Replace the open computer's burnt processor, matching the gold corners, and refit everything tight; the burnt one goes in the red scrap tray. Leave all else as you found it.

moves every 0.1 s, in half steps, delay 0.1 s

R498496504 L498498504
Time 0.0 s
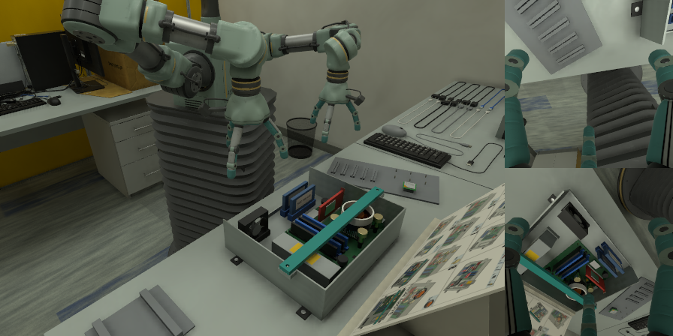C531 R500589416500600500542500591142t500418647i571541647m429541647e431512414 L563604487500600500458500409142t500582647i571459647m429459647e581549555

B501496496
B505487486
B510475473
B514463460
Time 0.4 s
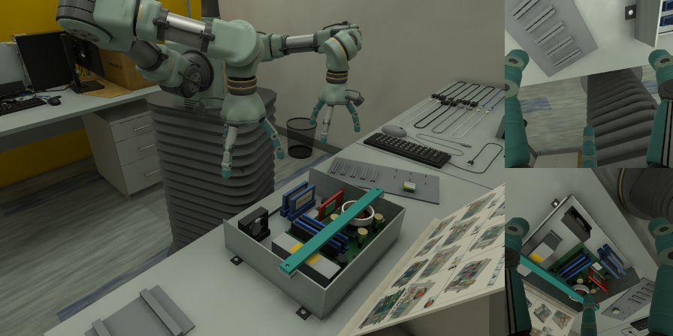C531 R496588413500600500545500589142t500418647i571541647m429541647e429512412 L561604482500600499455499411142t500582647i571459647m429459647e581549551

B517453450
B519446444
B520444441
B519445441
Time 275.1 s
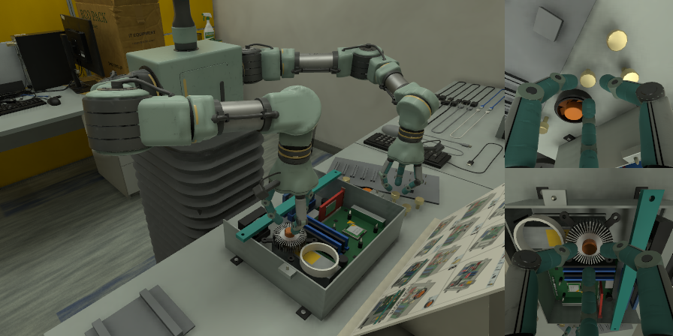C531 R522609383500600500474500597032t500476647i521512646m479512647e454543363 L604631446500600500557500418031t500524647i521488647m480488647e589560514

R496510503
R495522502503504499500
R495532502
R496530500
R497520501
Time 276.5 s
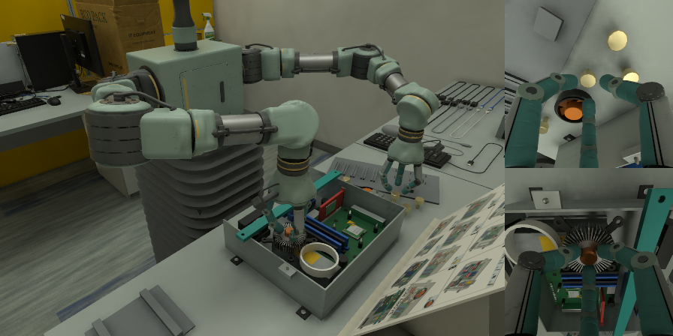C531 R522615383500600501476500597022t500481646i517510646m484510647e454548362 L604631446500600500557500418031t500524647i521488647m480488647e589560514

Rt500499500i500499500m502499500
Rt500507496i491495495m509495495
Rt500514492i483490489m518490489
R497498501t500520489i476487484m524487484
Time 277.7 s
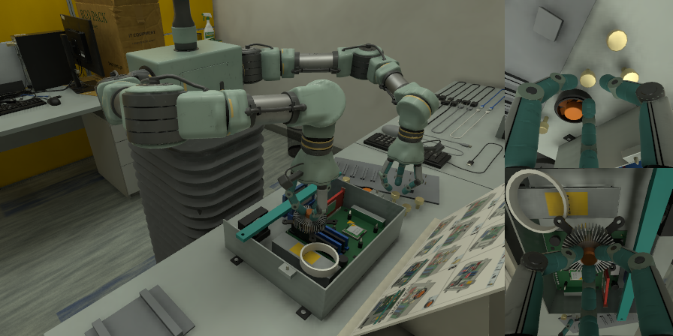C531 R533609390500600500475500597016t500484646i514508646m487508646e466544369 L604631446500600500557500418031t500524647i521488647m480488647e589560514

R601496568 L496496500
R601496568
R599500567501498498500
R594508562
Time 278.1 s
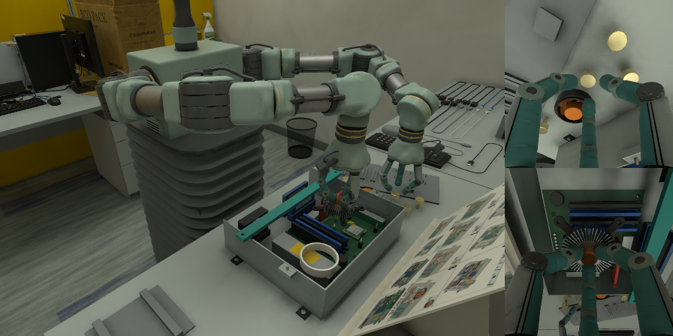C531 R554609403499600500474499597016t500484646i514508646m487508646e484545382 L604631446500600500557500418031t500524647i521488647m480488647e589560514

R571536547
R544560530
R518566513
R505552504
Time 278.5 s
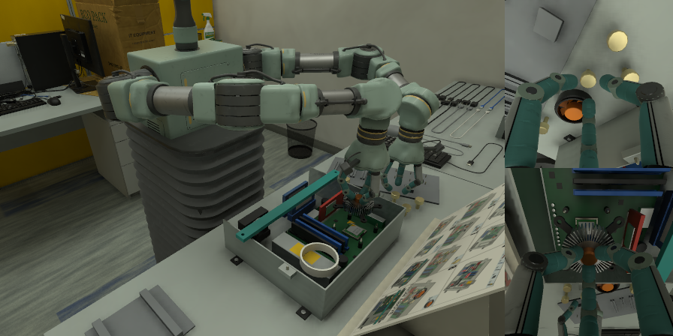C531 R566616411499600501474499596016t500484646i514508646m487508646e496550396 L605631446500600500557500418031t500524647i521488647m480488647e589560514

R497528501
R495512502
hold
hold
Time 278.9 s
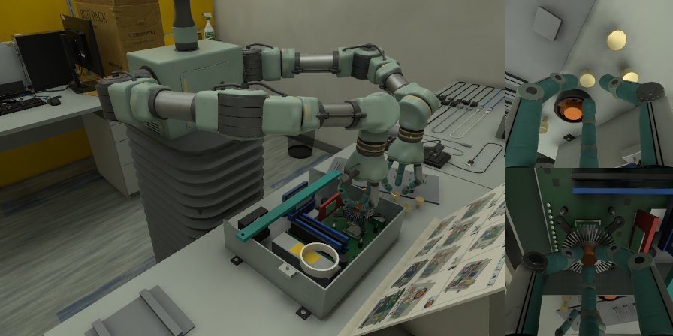C531 R567622411500600501474499596016t500484646i514508646m487508646e498555397 L604631446500600500557500418031t500524647i521488647m480488647e589560514

hold
R494506495498500499500
R493516492
R493522492
R494520495
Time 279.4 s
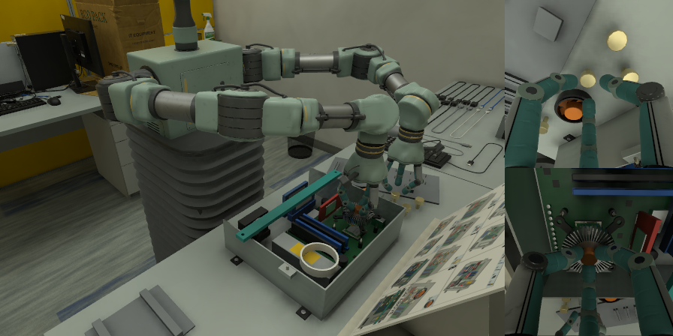C531 R566623411500600500473500596016t500484646i514508646m487508646e497555396 L604631446500600500557500418031t500524647i521488647m480488647e589560514

R495518497
R496516500i479486486m522487485
R496518500
R496520500
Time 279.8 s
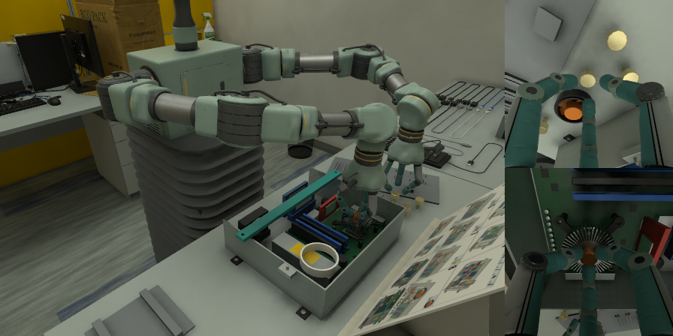C531 R566627410500600500473500596016t500484646i514508646m487508646e497558395 L604631446500600500557500418031t500524647i521488647m480488647e589560514

R496514500
hold
hold
hold
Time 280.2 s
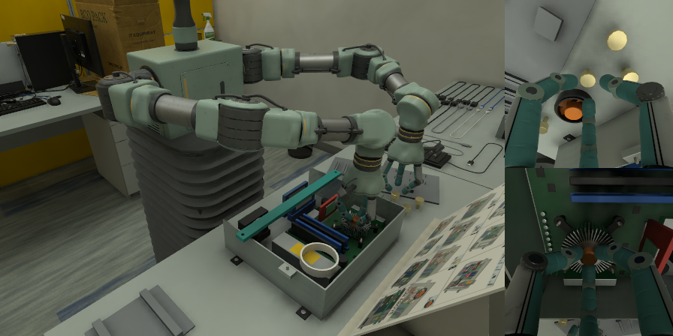C531 R566630410500600500474500596015t500484646i514508646m487507646e497560395 L604631446500600500557500418031t500524647i521488647m480488647e589560514

R496498500t500509496i489493494m511493494 L497512501
Rt500501500i499500500m501500500 L496524503
Rt500498500i501501500m499501500 L496534503
Rt500497500i502501500m498501500 L497530501
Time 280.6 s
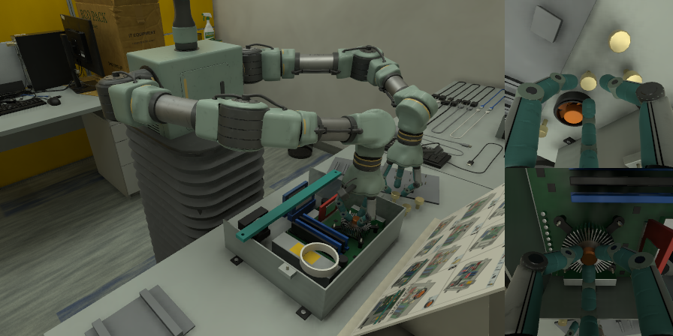C531 R566630410500600500474500596017t500483646i515508646m486508646e497560395 L604633446500600500557500418031t500524647i521488647m480488647e589561514

Rt500496500i503501500m497501500 L497520501
R497496501t500495500i504502500m495503500
R497478501t500494500i505503500m494504500
R497456501t500495501m494503501
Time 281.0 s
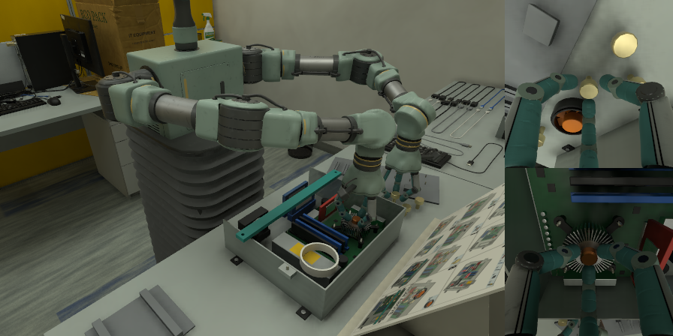C531 R566630410500600500474500596026t500478646i518510646m483510646e497560395 L604638446500600500557500418031t500524647i521488647m480488647e589563514

R497428501t500498501i502501501m497502501
R495414502t500500501m499500501
R495418502t500501500
R495436502m501500500
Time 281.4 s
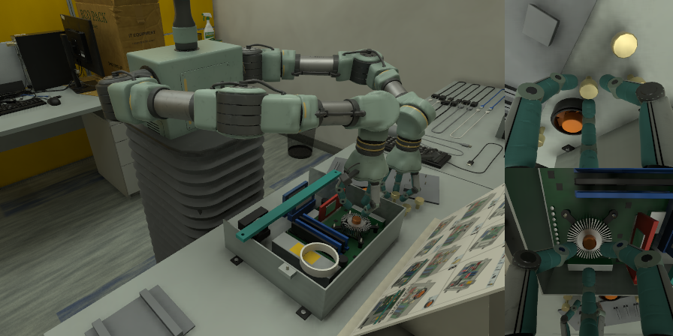C531 R566619410500600500474500596033t500475647i521512647m478512647e497554396 L604638446500600500557500418031t500524647i521488647m480488647e589563514

R496462500
hold
hold
hold
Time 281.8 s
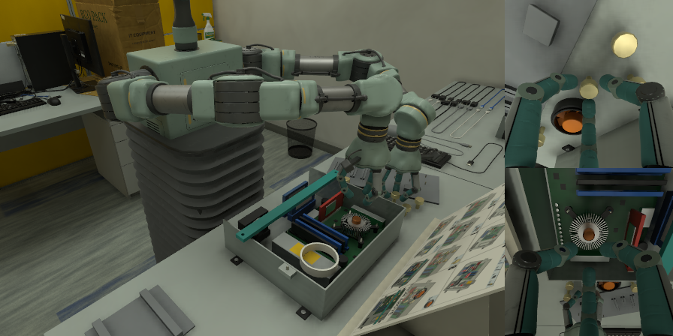C531 R566613410500600500474500596032t500476647i521512647m479512647e496548396 L604638446500600500557500418031t500524647i521488647m480488647e589563514

Lt500496500i496503500m504502500
Lt500495500i495503500m505503500
Lt500495500
Lt500495500i495503500m505503500
Lt500499500i499501500m505503500
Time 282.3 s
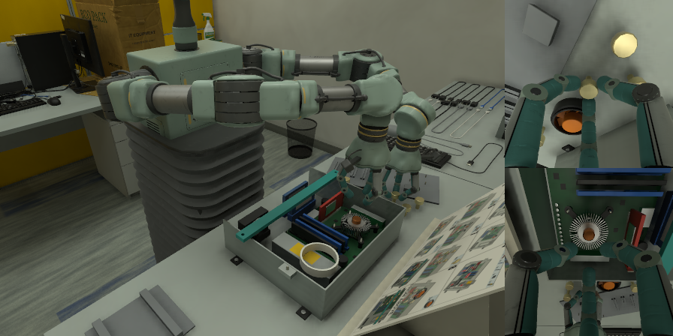C531 R566613410500600500474500596032t500476647i521512647m479512647e496548396 L604638446500600500557500418023t500519647i517490647m484491647e589563514

Lt500496498i495503497m505503497
Lt500490495i487508492m512507492
Lt500484492i480511488m518511488
R494496499 L497494501t500486493i482510490m517509490
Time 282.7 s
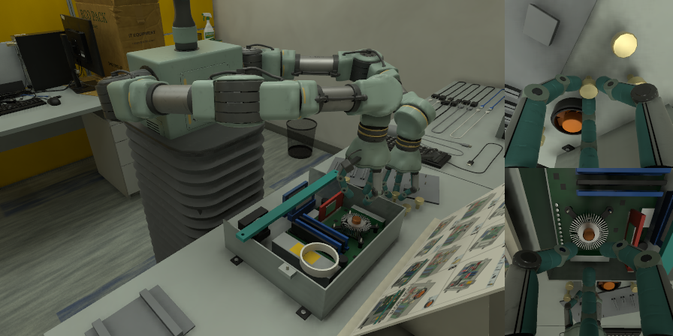C531 R566613410500600500474500596032t500476647i521512647m479512647e496548396 L604638446500600500557500418020t500519647i516491647m485492647e589563514

R479494488 L497482501
R459490474 L497464501m517509490
R432486452 L498436499t500486493i482511489
R411482436 L496410498i481511489
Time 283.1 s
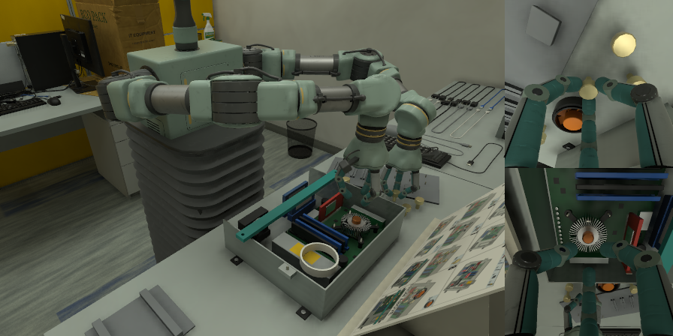C531 R564612409500600500473500596032t500476647i521512647m479512647e494548393 L605636446500600500557500418018t500517646i515491646m486492646e589562514

R396480426 L493386497500496500500m518510489
R390478424 L487376490500490500500t500485493
R388478423 L471394464500464500500i480512488m519510489
R389480421 L453424436502438501500
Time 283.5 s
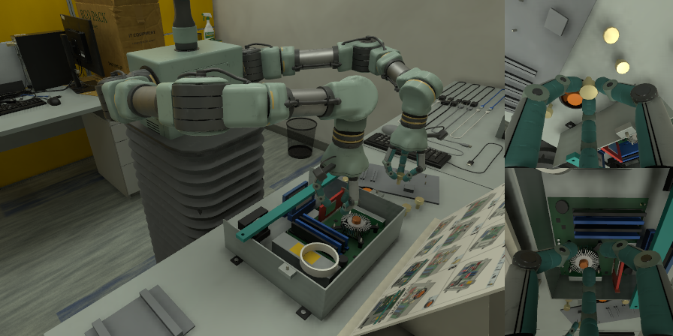C531 R548609397501600500474501596032t500476647i521512647m479512647e479544378 L604619446500600499559500419018t500517646i515491646m486492646e589553515

R389480421 L437460413502416501500
R388480418 L432480401502406501500
R387480420 L428494400500402500500
R389478421 L426498399500402500500
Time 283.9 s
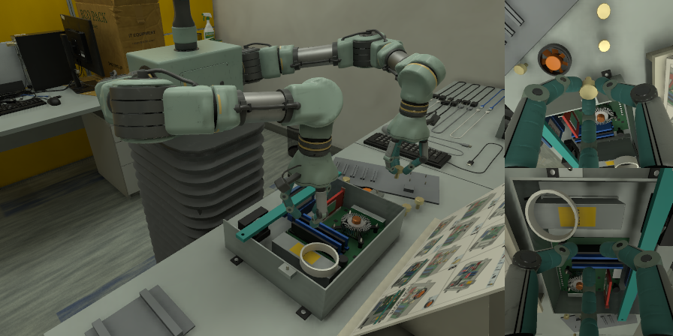C531 R529606383501600500474500596032t500476647i521512647m479512647e460541366 L595609433500600500587500452018t500517646i515491646m486492646e586549503

R388478423 L427506401500402500500
R390478424 L432516406500406500500
R391480422 L450550432498430499500
R393480423 L470578461498458499500
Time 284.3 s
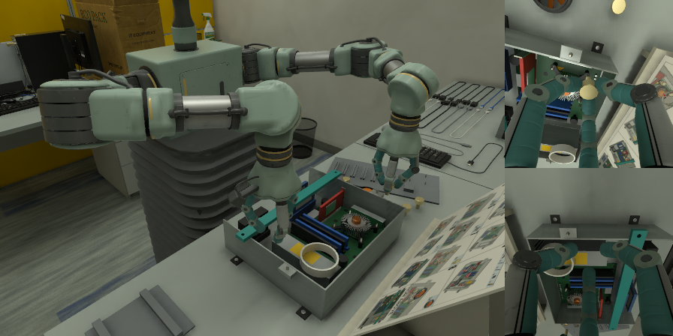C531 R510603369501600500474500596032t500476647i521512647m479512647e440539359 L583611415500600500600500507018t500517646i515491646m486492646e581552486

R396480426 L488584488
R406480433 L496566498
R421484447 L501538503
R443486462 L500516504500500500500
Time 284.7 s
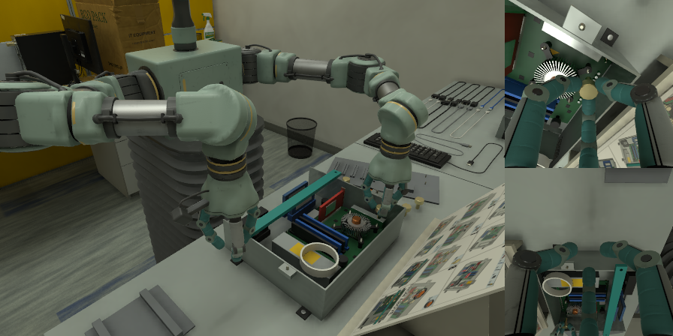C531 R492600355501600500474500596032t500476647i521512647m479512647e421538357 L579624410500600500597500526018t500517646i515491646m486492646e580561481

R467492480
hold
hold
hold
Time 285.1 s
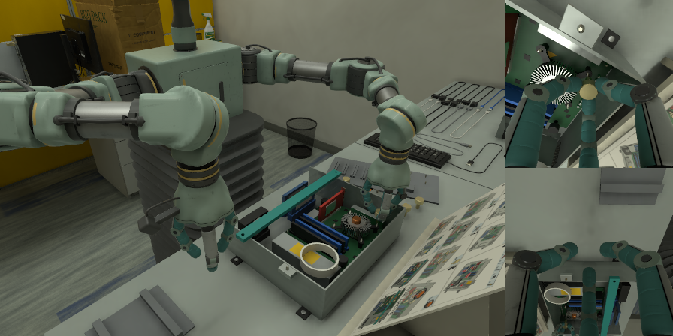C531 R484599350501600500473500596032t500476647i521512647m479512647e414538358 L579626410500600500597500526018t500517646i515491646m486492646e580563481

hold
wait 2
R502496505 L500496504
hold
hold
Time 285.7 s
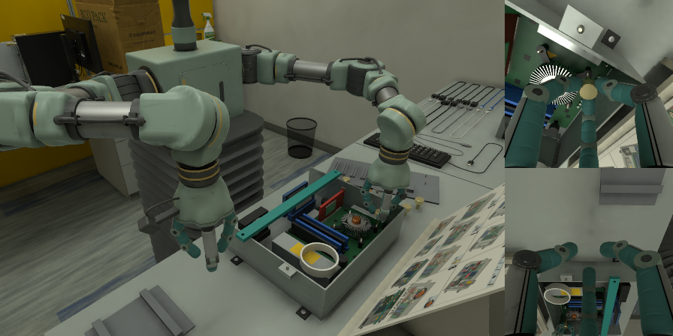C531 R484599350500600500474500596032t500476647i521512647m479512647e414538358 L579626410500600500597500526018t500517646i515491646m486492646e580563481

hold
hold
L498500504501500498500
L496504503
L496508503
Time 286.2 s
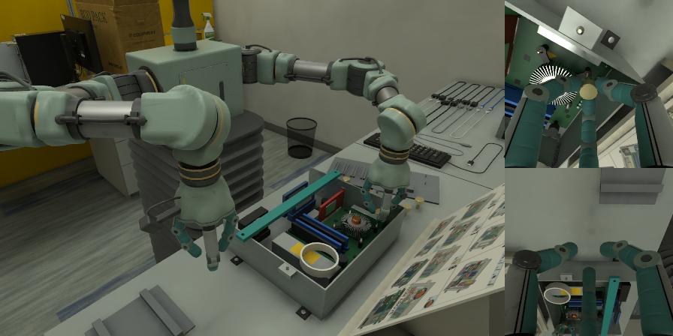C531 R485599350500600500474500596032t500476647i521512647m479512647e414538358 L580626410500600500597500526018t500517646i515491646m486492646e580562481

L496510503501500498500
L498510504
L498512504
hold
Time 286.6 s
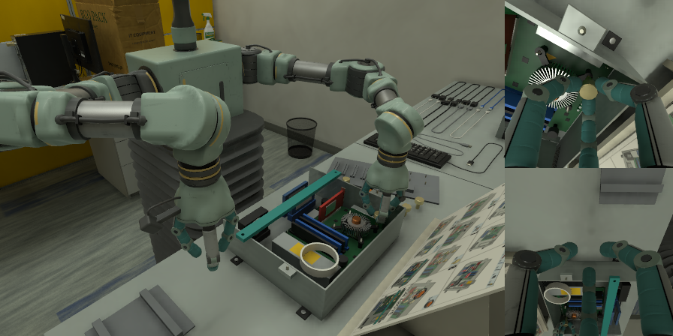C531 R485599350500600500474500596032t500476647i521512647m479512647e414538358 L579628410501600501597499526018t500517646i515491646m486492646e579563480

hold
hold
L498498504499530493500
L498498504499560484500
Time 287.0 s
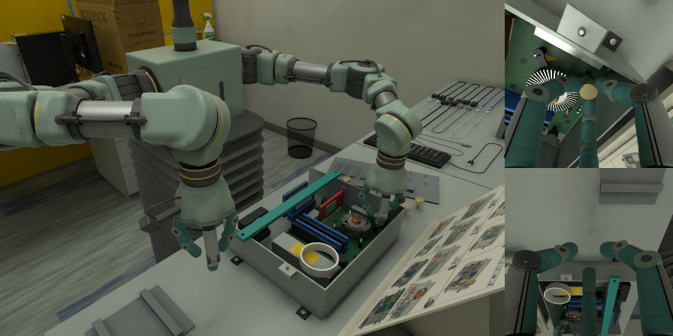C531 R485599350500600500474500596032t500476647i521512647m479512647e414538358 L579629410501600501597498526018t500517646i515491646m486492646e579564480

L496500505502580477500
L496500505504584473500
L496500503508590475500
L498500504512598479500t500484492i482512489m520509489
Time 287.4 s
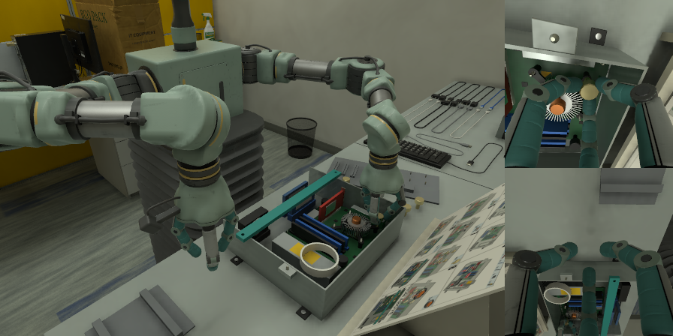C531 R484599350500600500474500596032t500476647i521512647m479512647e414538358 L579629410513599499598487486018t500518646i514491646m485493646e580561481

L499498502518610486500
L501498503522622491500t500483491i482512489m519508490
L501498503526628492500
L501498503528632493500
